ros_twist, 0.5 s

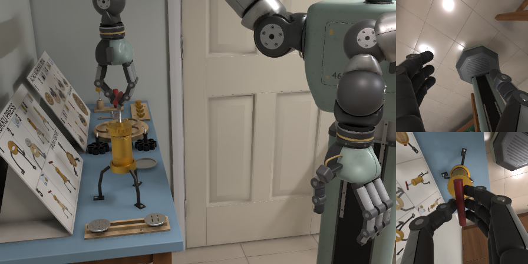R 385 -538 282, 0 3 -100, -46 89 3, 7, tips 0 -15 145, 23 9 147, 0 10 146, -23 10 147. L 511 54 175, 0 0 -100, -38 -92 0, 88, tips 0 54 145, 23 -52 147, 0 -52 147, -23 -52 147. Base. Camera 1260 175 620, -81 -45 -36, -48 88 -1

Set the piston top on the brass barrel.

right_twist: {linear: {x: 0.000, y: 0.000, z: -0.014}, angular: {x: 0.00, y: 0.00, z: 0.00}}
right_gripper: {position: 0.000}
right_thumb: {thumb_x: 0.000, thumb_y: 0.000, thumb_z: 0.000}
right_index: {index_x: 0.000, index_y: 0.000, index_z: 0.000}
right_middle: {middle_x: 0.000, middle_y: 0.000, middle_z: 0.000}
right_ring: {ring_x: 0.000, ring_y: 0.000, ring_z: 0.000}
left_twist: {linear: {x: 0.000, y: 0.000, z: 0.000}, angular: {x: 0.00, y: 0.00, z: 0.00}}
left_gripper: {position: 0.089}
left_thumb: {thumb_x: 0.000, thumb_y: 0.000, thumb_z: 0.000}
left_index: {index_x: 0.000, index_y: 0.000, index_z: 0.000}
left_middle: {middle_x: 0.000, middle_y: 0.000, middle_z: 0.000}
left_ring: {ring_x: 0.000, ring_y: 0.000, ring_z: 0.000}
cmd_vel: {linear: {x: 0.000, y: 0.000}, angular: {z: 0.000}}
